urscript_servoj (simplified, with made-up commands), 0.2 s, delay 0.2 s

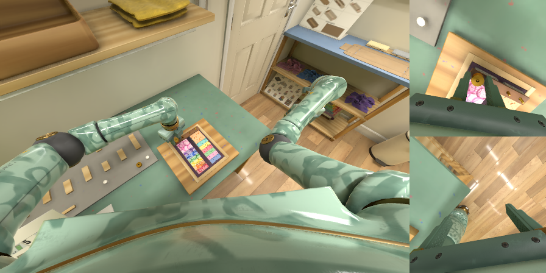R joints 44 -5 53 86 94 135 75, 438 -457 118, 0 0 -100, 0 -100 0, 110. L joints 59 22 -80 87 89 -102 144, 443 94 73, 0 1 -100, 75 -66 -1, 30. Torso joints 415. Base. Camera 109 -7 636, 51 -6 -86, -11 -99 0
right: servoj([0.7722, -0.0935, 0.9230, 1.4973, 1.6429, 2.3527, 1.3085])
right: rq_move(0)
left: servoj([1.0238, 0.3923, -1.3982, 1.5158, 1.5560, -1.7765, 2.5104])
left: rq_move(186)
set_torso([0.415])
set_base([0.000, 0.000, 0.0000])

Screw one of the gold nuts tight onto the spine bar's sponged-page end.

right: servoj([0.7722, -0.0930, 0.9232, 1.4964, 1.6436, 2.3522, 1.3089])
left: servoj([1.0245, 0.3907, -1.3968, 1.5135, 1.5584, -1.7743, 2.4198])
left: rq_move(255)
set_base([0.000, 0.000, 0.0002])
